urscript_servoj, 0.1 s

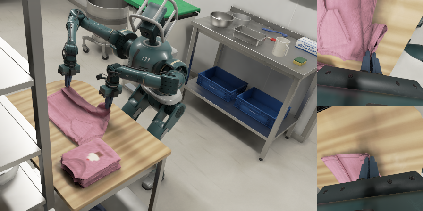R joints 122 48 -121 114 100 -72 -31, 443 -209 859, 14 1 -99, -99 -1 -14, 2. L joints 119 35 -108 118 103 -78 -10, 393 106 885, 13 0 -99, -99 -2 -13, 4. Torso joints 245. Base. Camera 1223 1178 1892, -61 -54 -58, -73 67 14
servoj([2.1301, 0.8399, -2.1113, 1.9821, 1.7512, -1.2596, -0.5441]) # right
rq_move(249) # right
servoj([2.0695, 0.6101, -1.8779, 2.0639, 1.8006, -1.3543, -0.1670]) # left
rq_move(246) # left
set_torso([0.245])
set_base([0.000, 0.000, 0.0000])

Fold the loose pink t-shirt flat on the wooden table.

servoj([2.1305, 0.8632, -2.1239, 2.0446, 1.7035, -1.2375, -0.4954]) # right
rq_move(252) # right
servoj([2.0617, 0.6226, -1.9002, 2.1688, 1.7166, -1.3137, -0.0651]) # left
rq_move(248) # left
